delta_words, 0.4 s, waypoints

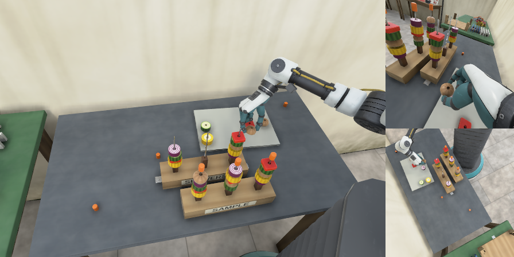R 236 687 590, 7 92 -39, -97 -3 -25, 21, tips 15 21 124, 15 70 125, 6 43 66, -10 40 59, -21 40 53. Base. Camera 791, 3 76 65, 100 -4 0

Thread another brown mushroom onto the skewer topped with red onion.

R left 86 up 48 near 37 tipaway 0 close 15t500507499i501494499m500501499r500502499l500501499 B500500500
